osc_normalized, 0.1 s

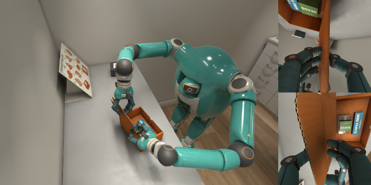R 577 -13 236, 15 11 -98, -99 3 -14, 13, tips 0 -18 145, 12 12 145, -12 12 144. L 571 64 170, 6 -92 -39, 98 13 -17, 3, tips 0 7 143, 12 -12 146, -12 -14 145. Base. Camera 803 448 831, -42 -61 -68, -83 56 2

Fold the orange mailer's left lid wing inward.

[0.005, -0.165, 0.027, 0.115, 0.005, 0.005, 0.43, 0.000, 0.014, 0.000, 0.000, 0.009, 0.003, 0.000, 0.009, 0.003, 0.000, 0.000, 0.000, 0.000, 0.000, 0.000, 1.00, 0.000, 0.000, 0.000, 0.000, 0.000, 0.000, 0.000, 0.000, 0.000, 0.000, 0.000, 0.000]
